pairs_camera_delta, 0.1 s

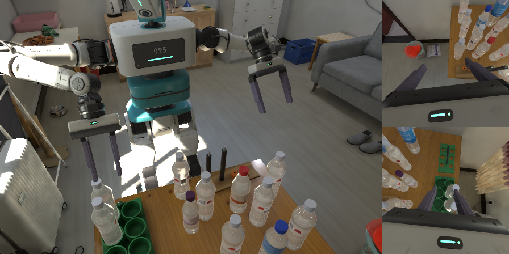R -239 135 670, 18 98 12, -95 21 -23, 56. L 321 -84 880, 30 95 11, -87 32 -37, 128. Base. Camera 1496, -2 -78 -62

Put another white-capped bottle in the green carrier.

R: position x=+37 y=-33 z=+17 rotation rx=+0.3 ry=-5.3 rz=-3.8 | L: position x=+0 y=+0 z=+0
